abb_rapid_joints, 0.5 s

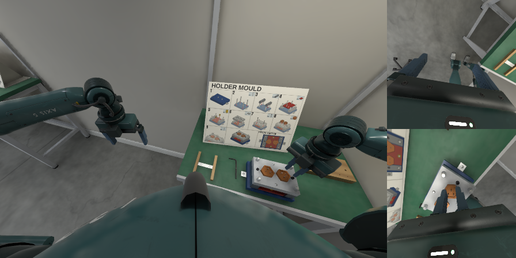R joints 21 84 -35 128 77 -82 102, 313 -352 116, 0 0 -100, -87 -50 0, 21. L joints 80 60 -85 117 -96 89 -123, 400 248 161, 0 0 -100, 0 -100 0, 110. Torso joints 428. Base. Camera 108 1 554, 67 1 -74, 1 -100 0
T_ROB_R: MoveAbsJ [20.8,84.5,-35.4,128.4,77.0,-81.9,102.2], vmax, fine, tool0;
T_ROB_R: g_MoveTo 20.7;
T_ROB_L: MoveAbsJ [79.9,60.1,-84.7,117.2,-96.0,89.2,-123.1], vmax, fine, tool0;
T_ROB_L: g_MoveTo 110.0;
Set_torso [427.9];
Set_base [0.0,0.0,0.0];

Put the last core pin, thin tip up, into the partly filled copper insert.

T_ROB_R: MoveAbsJ [25.2,107.5,-35.9,129.9,96.4,-72.6,90.2], vmax, fine, tool0;
T_ROB_R: g_MoveTo 40.5;
T_ROB_L: MoveAbsJ [79.9,60.1,-84.7,117.1,-96.0,89.3,-123.1], vmax, fine, tool0;
Set_base [0.0,0.1,0.0];
